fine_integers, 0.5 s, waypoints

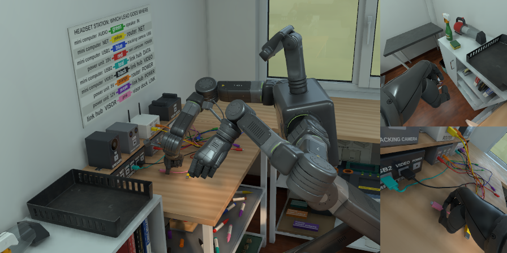R 553 -161 6, 17 -1 -99, -11 -99 -1, 0, tips 17 38 106, 19 53 107, 7 45 62, -10 42 56, -22 41 51. L 401 336 267, 35 -22 -91, -53 -85 0, 7, tips 17 -31 107, 18 -62 108, 6 -43 74, -10 -40 66, -22 -39 60. Base. Camera 331 1512 907, 6 -92 -38, -100 -5 -6
55301,-16125,582,31230,-1661,2679,0,1742,3848,10590,1896,5320,10748,667,4463,6243,-1036,4243,5588,-2188,4136,5111,40081,33577,26747,28489,-8083,6106,652,1732,-3142,10665,1779,-6246,10764,596,-4343,7374,-984,-4019,6607,-2172,-3867,5961,0,0,0

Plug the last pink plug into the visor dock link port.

51997,-20192,6391,31200,-1852,2765,0,1961,5305,9661,2218,3943,9803,666,4466,6234,-1065,4272,5547,-2150,4133,5111,40073,33568,26756,28491,-8085,6114,645,1707,-3149,10659,1738,-6275,10747,584,-4367,7411,-1003,-4025,6651,-2155,-3860,5959,-2,1,0
